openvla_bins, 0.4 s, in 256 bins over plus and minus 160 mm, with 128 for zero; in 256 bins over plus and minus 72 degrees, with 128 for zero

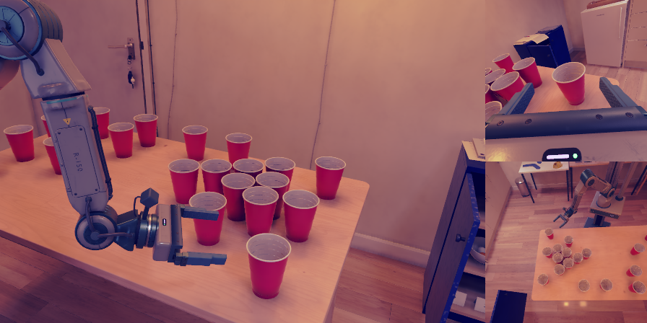R -54 149 766, 94 14 30, 17 57 -81, 110. Base. Camera 620, 3 -90 -43

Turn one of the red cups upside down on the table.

146 145 133 118 129 119 255 128 128 128
